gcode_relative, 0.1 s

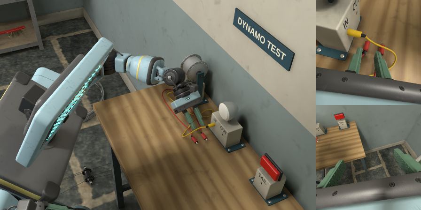R 352 -327 368, 79 24 -56, 37 -92 12, 110. L 604 344 41, 49 -60 -63, -81 -58 -8, 28. Base. Camera 551 -675 1067, -7 73 -67, 99 10 0

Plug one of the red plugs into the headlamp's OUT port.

T2 G91 G1 X4.6 Y-5.3 Z-5.7 A-0.2 B-0.2 C0.7 S27.6
